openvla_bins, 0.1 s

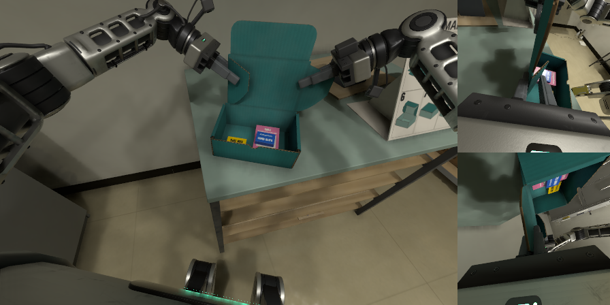R 188 -178 441, -84 24 49, -20 70 -68, 3. L 16 -198 459, 82 50 27, -20 70 -68, 21. Base. Head 10 51. Camera 395, 0 -63 -78

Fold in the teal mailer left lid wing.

128 128 128 128 128 128 0 128 128 128 128 129 128 0 128 128 128 128 128
